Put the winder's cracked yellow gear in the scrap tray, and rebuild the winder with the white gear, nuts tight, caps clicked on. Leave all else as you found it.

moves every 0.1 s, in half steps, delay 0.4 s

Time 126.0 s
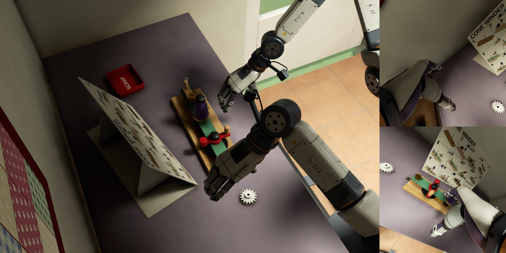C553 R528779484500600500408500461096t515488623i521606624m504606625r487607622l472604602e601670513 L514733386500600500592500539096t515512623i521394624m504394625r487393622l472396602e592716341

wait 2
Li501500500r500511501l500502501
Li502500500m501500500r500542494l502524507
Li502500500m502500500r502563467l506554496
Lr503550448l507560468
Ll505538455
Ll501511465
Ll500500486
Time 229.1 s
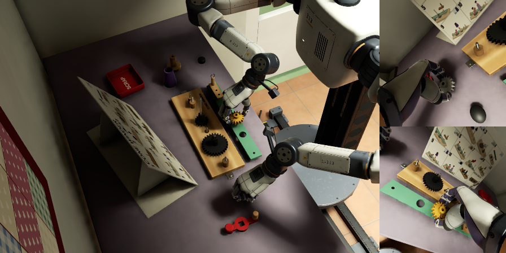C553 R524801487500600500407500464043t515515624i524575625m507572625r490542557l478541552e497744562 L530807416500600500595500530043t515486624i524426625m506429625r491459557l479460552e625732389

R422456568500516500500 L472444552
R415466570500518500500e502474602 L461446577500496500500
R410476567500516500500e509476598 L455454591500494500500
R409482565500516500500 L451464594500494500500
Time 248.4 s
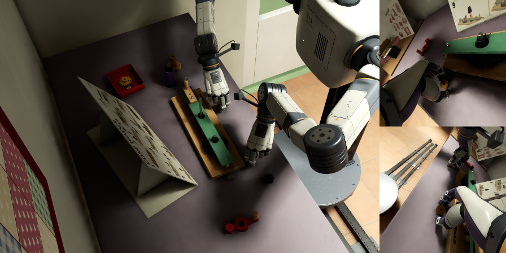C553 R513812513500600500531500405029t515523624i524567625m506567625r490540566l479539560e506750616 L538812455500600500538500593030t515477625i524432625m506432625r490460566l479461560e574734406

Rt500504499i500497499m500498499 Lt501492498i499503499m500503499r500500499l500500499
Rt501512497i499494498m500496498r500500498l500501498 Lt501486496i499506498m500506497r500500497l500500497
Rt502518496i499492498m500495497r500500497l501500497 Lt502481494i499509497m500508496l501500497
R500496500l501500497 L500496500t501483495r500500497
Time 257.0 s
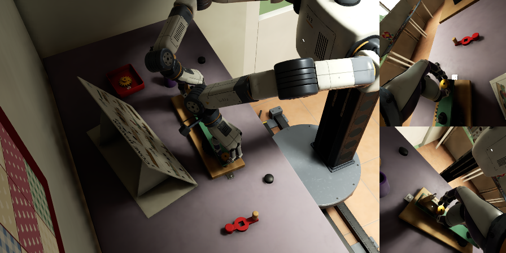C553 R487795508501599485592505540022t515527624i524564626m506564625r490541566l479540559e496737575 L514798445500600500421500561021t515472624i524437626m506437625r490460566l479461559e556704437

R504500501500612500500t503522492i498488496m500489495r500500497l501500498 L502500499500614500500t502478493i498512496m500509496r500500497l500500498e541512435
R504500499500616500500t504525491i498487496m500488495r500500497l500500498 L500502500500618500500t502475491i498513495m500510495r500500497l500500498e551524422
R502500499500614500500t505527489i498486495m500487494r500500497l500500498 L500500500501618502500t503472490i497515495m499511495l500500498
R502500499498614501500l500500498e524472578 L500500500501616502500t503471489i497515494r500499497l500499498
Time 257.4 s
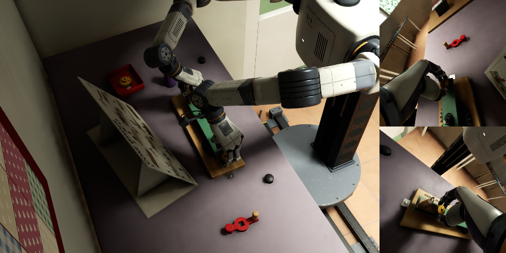C553 R487795508493599487600506493019t514530624i524564625m506563625r490540563l479540556e496737586 L514798445501600500460500592019t515472624i524437626m506437625r490460562l479461555e560707428

R502500499498600501500t505527490r500501497l500501498e521458556 L500500500500602500500m499512495l500499498e571518432
R502498499498588501500l500501498 L502500499500590500500
R501500498500580500500e512448517 L501500498501582502500r499499499l500499499e574534436
R502500499499574502500t506527490r499501499l500501499 L501500498501576502500
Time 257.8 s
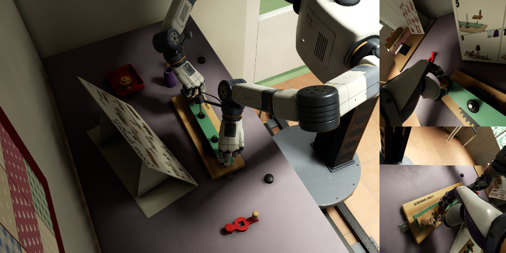C553 R487795508487599495570506429018t513530624i524564625m506563625r490540560l479540554e500734603 L514798445500600500533500594019t515471624i524438626m506437625r491460559l479461553e573709414

R502500499501568502500e505450490 L499500498500570500500
R502500499500568500500 L499500498500568500500r500498499l500499499
R500500500500568500500r500501499e498476480 L499500498500570500500t503473490
R499500498500568500500 L501500498502570499500t502474490i498515495m500511495
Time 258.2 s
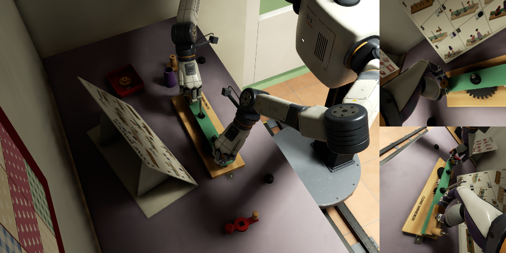C553 R487795508486599503514505401018t513530624i524564625m507563625r491541557l479541552e502724608 L514798445500600500583500555019t515471624i524437626m505437625r490459557l479459551e587715401

R499500498502570501500 L502500499502572499500t502472489i497516494m500512494
R499500498502568501500e488496460 L502500499502568499500e512476505
R499500498501560502500 L499500498502558499500t503473490
R500498500501552502500 L499500496502552499500e506514494
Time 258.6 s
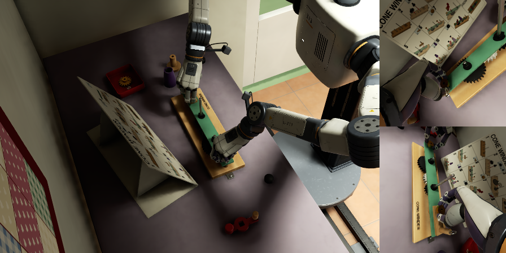C553 R487795508489599509466505406018t513530624i524564625m507563625r490542556l478542551e502719604 L514798445500600499600500508019t516471624i524437626m505437625r490457556l478458551e597715397

R500500500502550501500 L499500496500550500500e514556479
R499500498502550499500 L499500498501552502500e514576477
R499500498502558499500 L499500498501560502500e507588481
R499500498502570499500 L499500498500572500500e491596490
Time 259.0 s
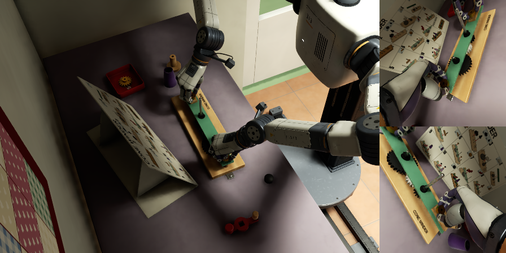C553 R487795508494599512428504431018t514530624i524564625m507563625r490542556l478542551e500719597 L514798445501600499592499462019t516471624i523437626m506437625r490457556l478458550e599713397

R498500499502580499500 L499500498500582500500e471588502
R498500499502592499500e495504422 L499500498500596500500
R498500501502602499500 L498500499499606498500e424540532
R498500501502590501500 L498500499501592498500
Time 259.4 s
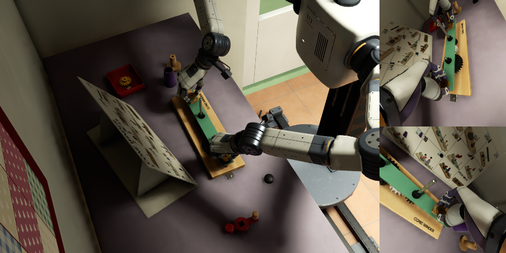C553 R487795508500599514406505465018t514530624i524564625m507563625r490542556l478542551e498718586 L514798445500600499570500428019t516471624i523437626m506437625r490457556l478458550e600731393

R498500501502566501500 L500500500502568499500t501473490
R500498500502536499500 L500500500500538500500
hold
hold
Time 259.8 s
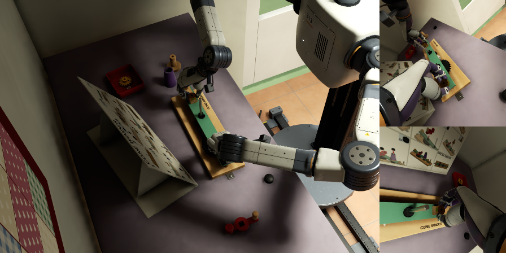C553 R487795508510599510407505537019t514530624i524564625m507563625r490542556l478542551e498720572 L514798445500600500501500400019t516470624i523437626m506437625r490457556l478458550e588741398

hold
hold
Rt506527490l500500499
hold
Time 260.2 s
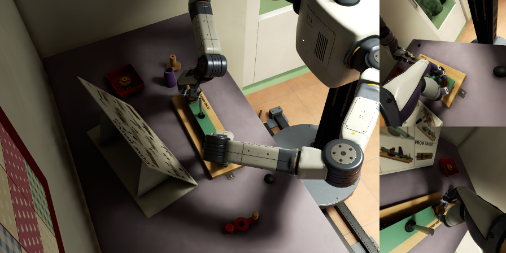C553 R487795508511599509414505551018t514530624i524564625m507563625r490542556l478542551e498721569 L514798445500600501484501401019t516470624i523437625m506437625r490457556l478458550e584742400

hold
Rt503516496i499492498m499493498 Lt500485495i499509497m500507497
Rt500501500i500499500m500499500l500500501 Lt500499500i500501500m500501500
R499498498500498500500t500498500i500502500m500502500 L500500500500498500500t500502500i500498500m500498500
R500498500500496500500t500496500i500504500m500504500 L500500500500494500500t500503500i500496500m500496500
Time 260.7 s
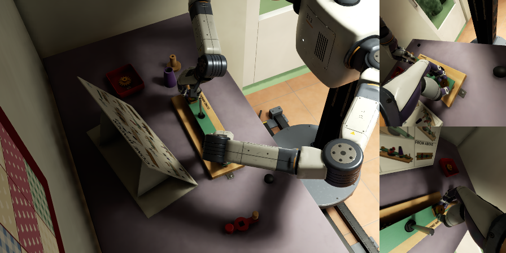C553 R487795508511599509414505551019t515530624i524564625m507563625r490543556l478542551e498721569 L514798445500600500484500401019t516470624i523437625m506437625r490457556l478458550e584742400

R500498500500486500500t500493499i499507499m500507499r500499502l501500501 L500500500500486500500t500506500i499492500m500492500r500501502l500501501e511492495
R500500500500474500500t500493500i499506500m500507500r500499504l501499504 L500500500500474500500t500506500i500493500r500503503l500501503
R502502499500454500500t500496500i500503500m500504500l501498505 L500500500500452500500t500504500i500496500m500497500r500502506l501502506
R502502499500434500500t500499500r500499506l500499503 L502502499500432500500t500501500r500500505l500501504
R502498499500416500500i500499500l500500503 L502500499498414501500m501500500r500500503e570480468
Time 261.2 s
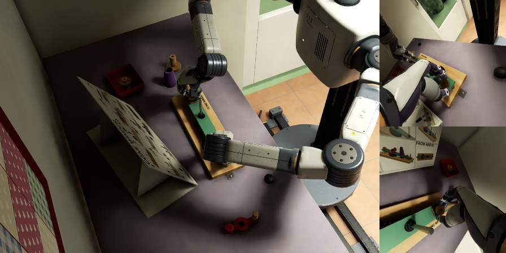C553 R487795508511599510411505545031t515524624i524570625m506569625r490542557l478541552e497720570 L514798445500600500492500400031t515476624i523430626m506430625r490458557l478459551e585741399

R504500501500406500500r500499505l500500502e508490573 L502498499499402502500r500500502l500500502e565462472
R504500501500412500500r500500502 L501498502501408502500r500500502
R502496501498422501500r500500502l500500501 L501496502502420501500r500500502e533458492
R501500502498430499500l500500501 L500502500502428499500r500500502l501500502
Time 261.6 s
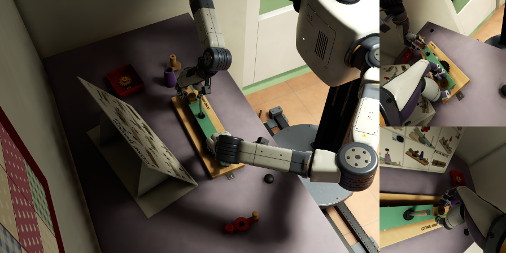C553 R487795508504599515400505496035t515522624i524572625m506572625r490541564l478540557e497719578 L514799444501600499543499410035t515478624i523428626m506428625r490459562l478460556e595739395

R501500502499434498500e510504560 L500500500500430500500
R501500502500436500500 L501500502500432500500r500501501
R501500502498436501500l501499501e513498548 L501498502500432500500r500501501l500501501
R501502502498434499500 L500500500500432500500
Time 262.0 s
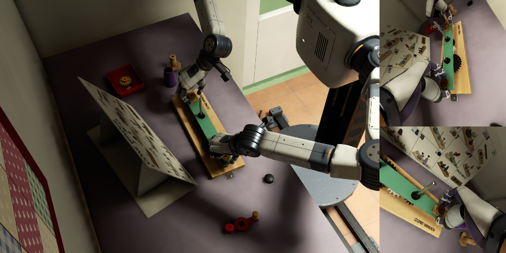C553 R487795508497599515415505448035t515522624i524571625m506572625r490540566l478540558e499719592 L514798444500600500582500443035t515478624i523428626m507428625r490459565l478460558e603731392

R500500500499432498500e513484529 L498498499501430502500
R501500502500432500500 L498500501501428502500
R501498502500432500500 L498500501500428500500e453500516
R499500502500432500500 L498500501500430500500
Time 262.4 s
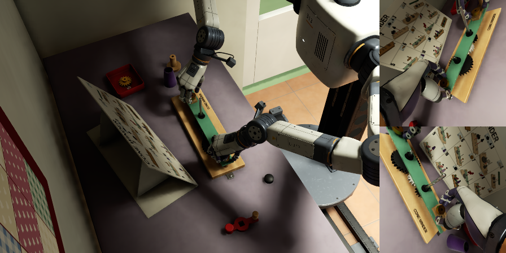C553 R488795508490599511453505412035t515522624i524571625m506572625r490540566l479539559e501719602 L514798445501600500600499494035t515478624i523428626m507428625r490460566l479461560e602728393

R496500501498432501500e496542514 L498500501500430500500
R499500502498432501500 L500502500499430498500
R501502504500426500500 L500502500499424498500e428498539
R501502502500420500500 L499500502499418498500
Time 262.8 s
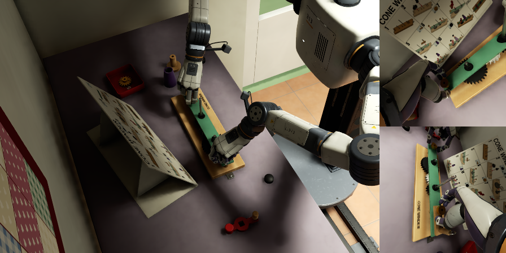C553 R487795508486599505500505400035t515522624i524571625m506572625r490540566l479539560e503718606 L514798445499600501590500543035t515478624i523428626m507428625r490460566l479461560e594729395

R500502500500412500500 L498500501499410498500
R499500502500402500500 L500502500501400498500e425504554
R498500501500394500500 L500504500501390498500e422468568
R498500501500392500500 L501502502499388498500e430438573
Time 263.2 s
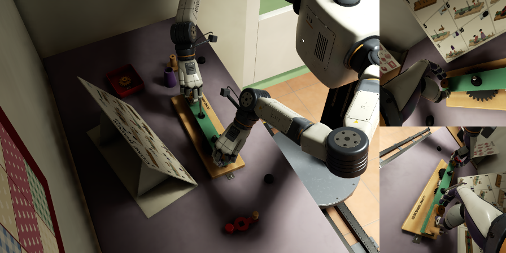C553 R487795508485599498545505411035t515522624i524571625m506572625r490540566l479539560e501728606 L514798445499600500559500580035t515478624i523428626m507428625r490460566l479461560e581729402

R498502501502394499500 L501498502499392498500e444442569
R496500501502408499500 L500496500501406498500e459454558
R498500499502420501500 L500498500501416498500e470468547
R498500499501428502500 L501500502501426498500e470436568
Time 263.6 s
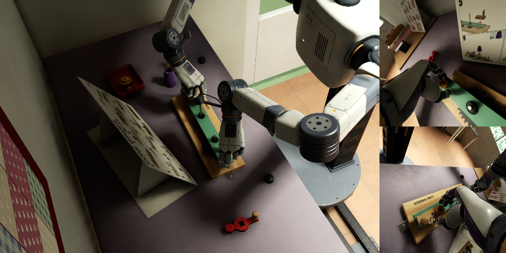C553 R487795508490599488593505465035t515522624i524571625m506572625r490540566l479539560e497735593 L514798445499600500488500599035t515478624i523428626m507428625r490460566l479461560e566724414

R498500501501438502500 L501502502501438498500e472408592
R499502502502456501500 L498496499500454500500e479418588
R499500502502478501500 L498496501501476502500
L499498498
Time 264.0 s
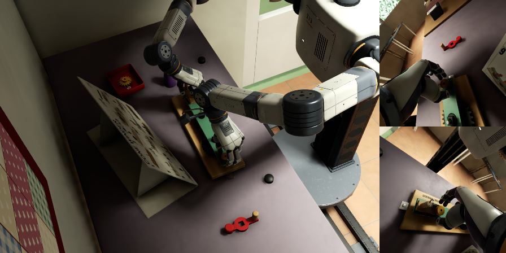C553 R487795508499599484597505524035t515522624i524571625m506572625r490540566l479539560e496735579 L514799445501600500432500573035t515478624i523428626m507428625r490460566l479461560e558714426

hold
hold
hold
hold
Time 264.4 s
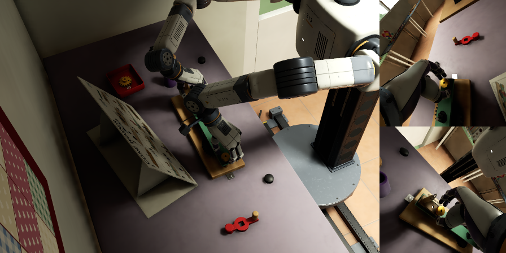C553 R487795508502599485590505544035t515522624i524571625m506572625r490540566l479539560e496735574 L514798445499600500418500557035t515478624i523428626m507428625r490460566l479461560e556704437

R500502500 L501500502
R500502500 L501500502
hold
hold
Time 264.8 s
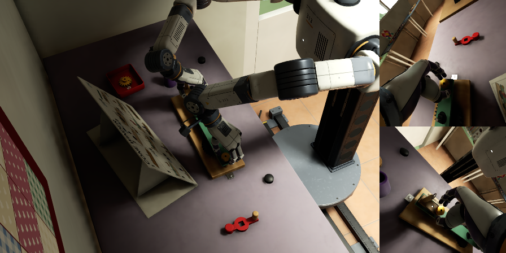C553 R487795508502599485590505544035t515522624i524571625m506572625r490540566l479539560e496735574 L514798445500600500418500557035t515478624i523428626m507428625r490460566l479461560e556704437

Rt500504500i500496500m500495500 Lt500495500i500506500m500505500
hold
Rt500504500i500496500m500495500 Lt500495500i500506500m500505500
Rt500504500i500496500m500495500 Lt500496500i500506500m500505500
Ri500496500m500495500 Lt500496500i500501499m500505500
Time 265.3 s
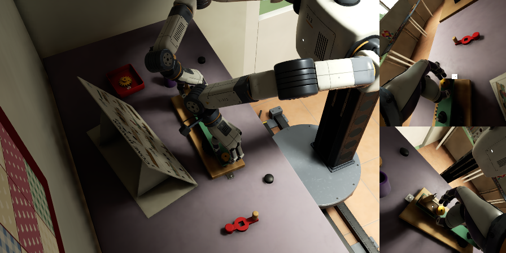C553 R487795508502599485590505544033t515522624i524570625m506571625r490540566l479539560e496735574 L514798445500600500418500557033t515477624i523429626m507429625r490460566l479461560e556704437

R498500501500502500500t500504500i500496500m500498500 L500500500500502500500t499496500m499500500
R498500501500506500500t500499500i500496500m500501500 L500500500500506500500t500491497i499507498m499504498r500500499l500500499
R500502500500510500500t501504499i500498500m500497499 L500500500500510500500t501483494i499512497m499508496r500500497l501500497e501502496
R500502500500524500500t502515496i499494498m499490496r500500498l500500498 L500500500499524498500t502481493i499513497m500509496e505508484
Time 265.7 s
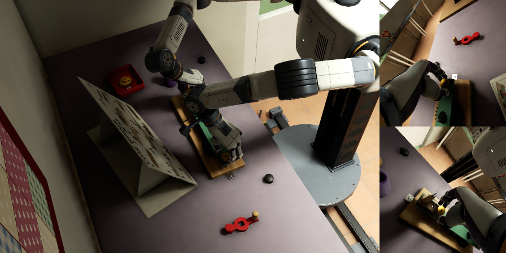C553 R487795508502599485590505544023t515527624i524565625m506565626r490540566l479539560e496735574 L514798445500600500418500558023t516472625i524434626m507435626r490460566l479461560e556704437

R502500499500542500500t502521494i498491497m499488496r500500497 L500500500499544498500r500500497l501499497e511518467
R502500501500572500500t502520494i498490497r500500497l501500497 L500500500500576500500t501482494r500500497l501499497e523526445
R502500501498598501500t502521493m500489495r500500497 L500500500501602502500r500500497e533512442
R502500499499612502500t502522492i498490496m500488495r500500497l501501497 L500500500501614502500t501481494m500508497r500500497l500500498e542506439
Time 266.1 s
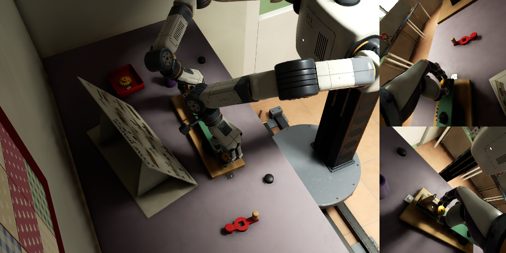C553 R487795508500599486595505531020t515529624i524563625m506564625r490540565l479539558e496735576 L514798445501600500427500568019t516470624i525437625m506436624r490460563l479461557e556704436

R502500499500616500500t503525491i498488496m500487494r500500497e516486595 L500500500498618501500t502478492i497512496m500510496r500500497l500500498e550514430
R501500498500616500500i498488495m500486494r500500497l500500498 L500500500498618501500t502475491i497514496m500511496l500500498
R499500498498614501500r500500497l500500498e523468575 L500498500501614502500t503474490i497515495r500499498l500499498
R500500500498602501500t503525491l500500498e521452554 L500498500500602500500e575516429
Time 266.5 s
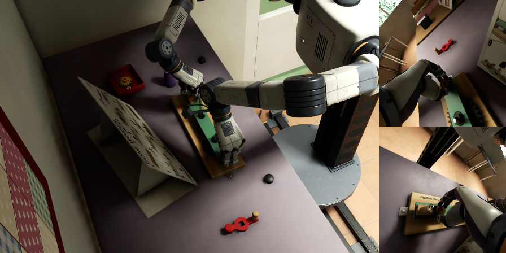C553 R487795508489599490593506463019t514530624i524563625m506564625r490540561l479540555e497735591 L514798445500600500490500600019t515470624i525437625m506436624r490460560l479460554e563708425

R500500500498588501500 L500500500500590500500
R499500498500580500500r500501498l500501499e514440510 L500500500500582500500m500512495r499499499l500499499e574538436
R498500501498572501500 L500498500500574500500
R498500501501566502500e505466496 L500500500502568499500
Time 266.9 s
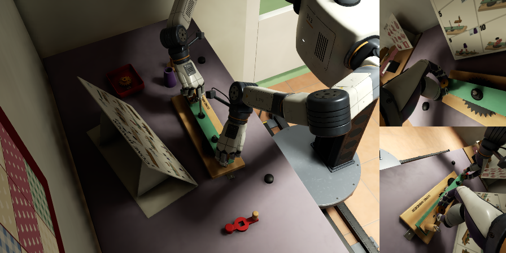C553 R487795508485599498548506412019t514530624i524563625m506564625r490540559l479540553e501728605 L514798445500600500557500582018t515470624i525437626m506436625r491460557l479459552e576710410

R498500501501564502500r499501499l500501499 L501500502502566501500r500498499
R498500501500566500500 L501500502500568500500
R498500501500570500500 L501500502500570500500e542492485
R498500501500572500500r500502499 L501500502502572499500
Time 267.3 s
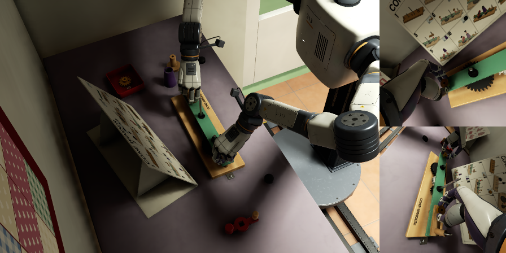C553 R487795508487599507491505401019t514530624i524563625m506564625r491541557l479541552e503719606 L514798445500600500594500534018t516470624i525437626m506436625r490459557l478458551e590715400

R498500501500568500500 L501500502501568498500
R498500501500560500500 L501500502502560499500
R499500502500552500500 L501500502500550500500e503508497
R499500502500550500500 L500500500500548500500t503477492i497513495m499511495e510544484
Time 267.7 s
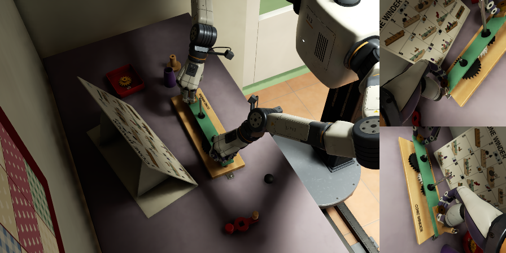C553 R487795508491599511450505414019t515530624i524563625m506564625r490542556l478542551e502718602 L514798445500600499599500489018t515470624i525437626m506436625r490457556l478458551e598714397

R499500502502548499500 L501500502500550500500t503480493i497512496m499509496e514570477
R499500502502556499500 L501500502500558500500t503482495i497511497m500508497e508588479
R499500502502568499500 L500500500499570498500e494596487
R499500502502576499500 L500500500499580498500t503481494i498511496e477594499
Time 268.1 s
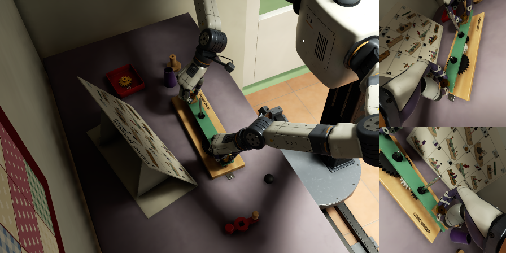C553 R487795508496599514417505444019t515530624i524563625m506564625r490543556l478542551e500718595 L514798445500600500585500448018t515470624i524437625m506437625r490457556l478458551e600716396

R497500503502588499500 L500500500500594500500t502481494i498512496
R497500503500602500500i497488496e498510425 L500500500500606500500t502478492i498513495m500510496
R499500502500594500500t501522492i498489497m499488495 L501500502500598500500t502476491i498515495m500512495
R499500504502570499500t501521492i498490497 L501500502500574500500t502474490i498516495
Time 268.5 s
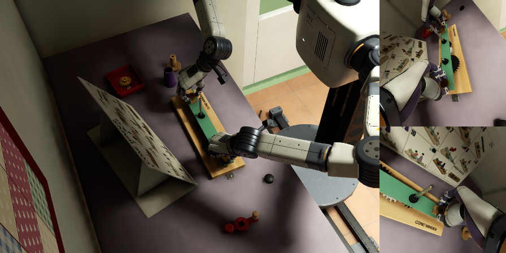C553 R487795508503599514402505483019t515530624i524563625m506564625r490543556l478542551e498718583 L514798445500600500555499416019t516470624i523436626m506436625r490457556l478458551e599734393

R501500504502542499500t501523492i498489497 L502500501500544500500t502475490i498515495
Rt501524491 Lt501482494i498511497m500508497
Rt501526490i498488496m500487494 Li497511496
Lt502479493i497513496m500509496
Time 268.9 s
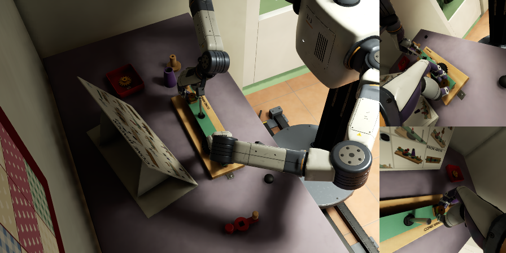C553 R487795508511599510411506545019t515530624i524563625m506563625r490543556l478542551e498720571 L514798445500600500492500400018t516470624i524437626m506437625r490457556l478458551e585741399

R501500502t501523492i498489496m500488495 Li498512496
Rt500511497i498495499m500495498 Lt501490497i499506498m500504498
Rt500499500i500501500m500501500 Lt500501500i500499500m500499500
Rt500498500i500503500m500503500 Lt500503500i500497500m500497500
R501500502500496500500t500496500i500505500m500504500 L500500500498496501500t500504500i500495500m500496500
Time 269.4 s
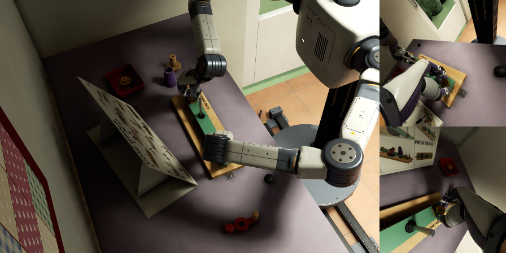C553 R487795508512599509415505552019t516529624i525563625m506563625r490543556l478542551e498721569 L514798445500600500485500401019t515471624i524437626m506436625r490457556l478458551e584741400

R501500502500488500500t499494500i499507500m500507500r500499502l500499501 L500500500500488500500t500506500i500491500m500493500r500501502l500501501
R500500500500478500500t499494500i499506500r500498506l501498505 L500498500500478500500i500494500r500502506l500502505
R501500498500458500500t500497500i499503500r500499504l500499504 L500500500500460500500t500503500m500497500r500501505l500501504e532488482
R501500498500438500500r500497504l500499503e501486537 L500500500500438500500r500501503l500501503
R504498499498420501500r500498504l500500502 L500498500500418500500r500500502l500500502
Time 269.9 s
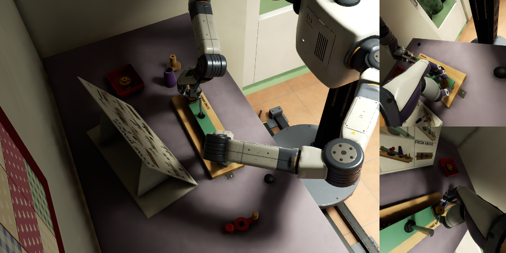C553 R487795508511599510413505549029t515525624i524568625m506568625r490543556l478541551e498721570 L514798445500600500488500401029t515475624i524431626m506431625r490457556l478459551e584741399

R504498499498408501500m501500500e503484570 L500496500501404502500r500500502
R505502503500408500500l501500502 L502502501501406502500r500500502l501500502
R501500502500418500500r500500502 L500498500501416502500r500500502
R500500500498428499500l500500502e509500564 L500500500500426500500r500500502l500500502
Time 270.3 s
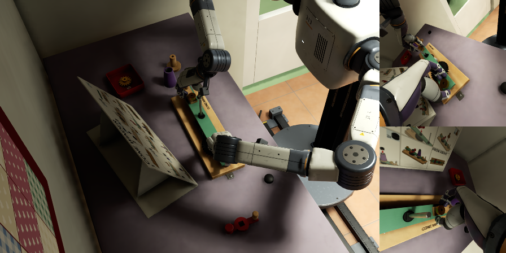C553 R487795508505599514400505501035t515522624i523572625m506572625r490539563l478540556e498718577 L514798445501600500538499407035t515478624i524428626m506428625r490459562l478460556e593737395

R500500500498432499500 L500500500500430500500r500500502l500500502
R502500501498434501500r500501501 L501498502501432502500e501464504
R502500501500436500500 L501500502501434502500r500501501
R501500502500438500500l501499501 L499500502500434500500
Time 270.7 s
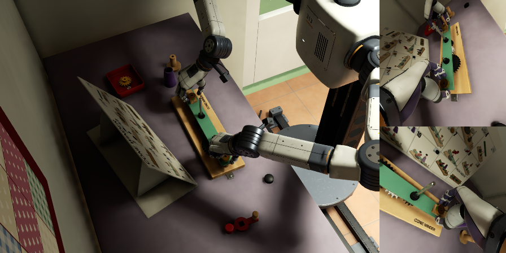C553 R487795508498599515413505451035t515522624i523572625m507572625r490539565l479540558e499718591 L514798445501600500580499440035t515478624i524428626m506428625r490459564l479460558e603732392

R501502502499434498500e514486531 L498502501500430500500
R501502502499432498500 L498498499500428500500
R499498502500430500500 L498498499500428500500
R499498502498432501500 L498500501500428500500e449500518
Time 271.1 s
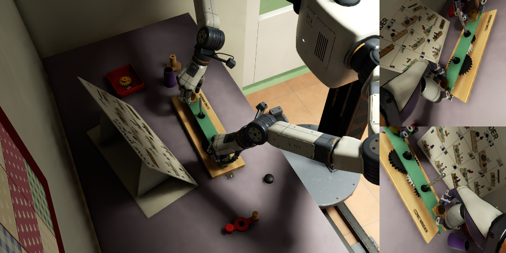C553 R487795508490599512450506414035t515522624i523572625m507572625r490540566l479539559e501719601 L514798445500600500599500490036t515478624i524428626m506428625r490460566l478460559e602727393

R498500501498434501500e498536520 L499500502500430500500
R498500501498434501500 L499500502500432500500
R501502502500428500500 L498502501499426498500
R501500502500422500500 L500502500499420498500e430504538
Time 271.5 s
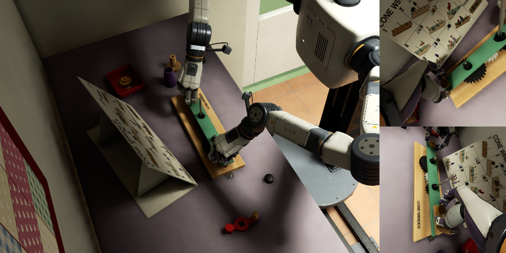C553 R487795508486599507491506401035t515522624i523572625m507572625r490540566l479539560e503717606 L514798445500600500594500535036t515478624i524428626m506428625r490460566l478460559e595729395

R501502502500414500500 L500500500499412498500
R499502502500404500500 L500502500499402498500e424512552
R499500502500396500500 L501504502501392498500e424490561
R496500501500392500500 L501502502501390498500e431458567
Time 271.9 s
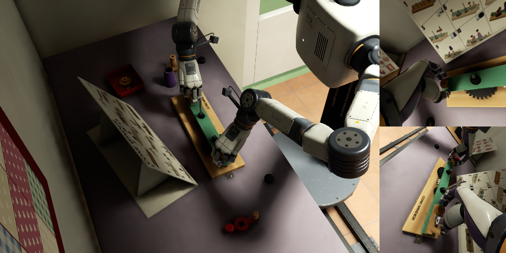C553 R487795508485599499541506409035t515522624i523572625m507572625r490540566l479539560e501728606 L514798445499600501563500577036t515478624i524428626m506428625r490460566l478460559e582729401

R496500501502392499500 L500498500499390496500e440438571
R498500501502408499500 L500498500499404498500e454446562
R499500498502424501500 L500498500499420498500e468464547
R498502501502432501500 L501500502501430498500e475458547
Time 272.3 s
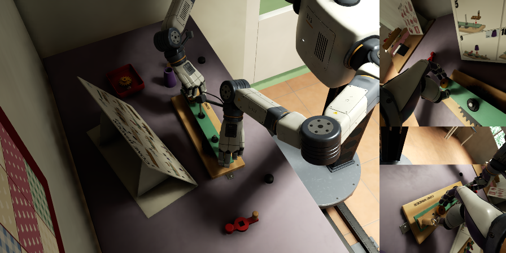C553 R487795509489599489591505459035t515522624i523572625m507572625r490540566l479539560e497734595 L514798445499600501495499600036t515478624i524428626m506428625r490460566l478460559e567727413

R498500501501438502500 L501500502501438498500e475418575
R498500501501444502500 L500498500502444499500e475402597
R498500501501462502500 L498494499501462502500e485432576
L498496501501482502500
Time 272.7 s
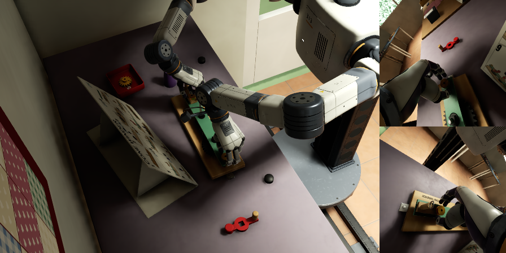C553 R487795508498599485598505517035t515522624i523572625m507572625r490540566l479539560e496735580 L514798445500600500438501578036t515478624i524428626m506428625r490460566l478460559e559717424

hold
R499500498502500499500
hold
R501500502
